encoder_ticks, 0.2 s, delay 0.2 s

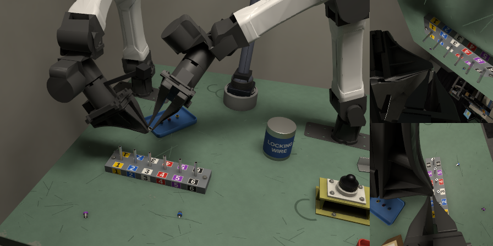R joints 7 8 111 57 56 89, 356 -129 111, 0 56 -83, 99 14 9, 6. L joints 64 16 104 10 130 62, 349 -112 121, 83 -24 -50, -2 88 -48, 9. Camera 899 188 577, -75 -31 -59, -38 92 0
2133,2138,3307,2693,2690,3060,6,2777,2233,3236,2159,3527,2751,9

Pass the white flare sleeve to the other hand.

2133,2138,3307,2693,2689,3060,2,2777,2233,3236,2159,3527,2751,12
